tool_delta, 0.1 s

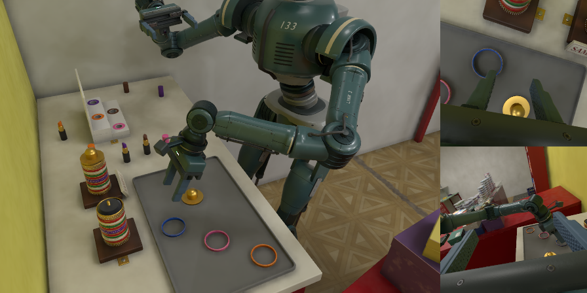R -124 321 982, 48 7 -88, -88 8 -47, 110. L -116 610 665, -37 92 -11, -45 -7 89, 50. Base. Camera 703, 0 59 81, 100 0 0

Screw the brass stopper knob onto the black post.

L474511502505483490500
